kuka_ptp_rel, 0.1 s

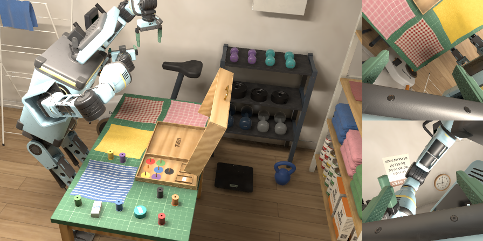R joints 141 35 -87 117 4 28 -72, 306 77 497, -33 94 -9, -94 -34 -9, 110. L joints 167 33 -101 85 -47 111 5, 415 193 498, 1 0 -100, -78 -63 -1, 110. Torso joints 428. Base. Camera 827 -1588 1280, -10 81 -57, 99 15 4

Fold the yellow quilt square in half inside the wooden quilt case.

R: PTP_REL {A1 -1.22, A2 0.17, A3 -0.15, A4 0.53, A5 3.68, A6 -5.59, A7 2.38}
L: PTP_REL {A1 -0.14, A2 0.07, A3 -0.05, A4 0.16, A5 -0.04, A6 -0.13, A7 0.02}
SET_torso({t1 0.8})
